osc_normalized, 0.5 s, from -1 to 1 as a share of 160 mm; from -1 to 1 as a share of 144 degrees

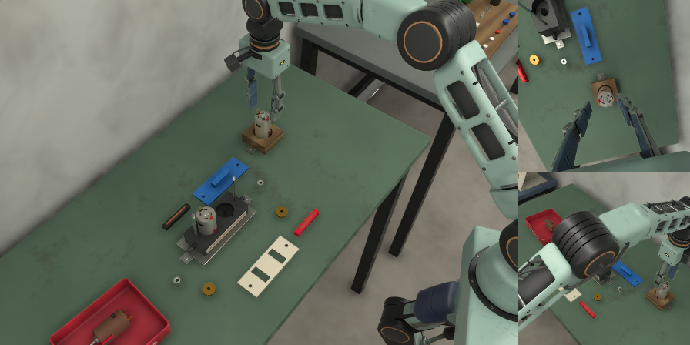R 588 -302 984, 0 0 -100, 93 -37 0, 57. Base. Camera 333 531 1841, 19 -59 -79, -95 -31 1

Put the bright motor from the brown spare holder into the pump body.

[0.021, -0.021, -0.199, 0.000, 0.000, 0.003, 0.17, 0.000, 0.000, 0.000]
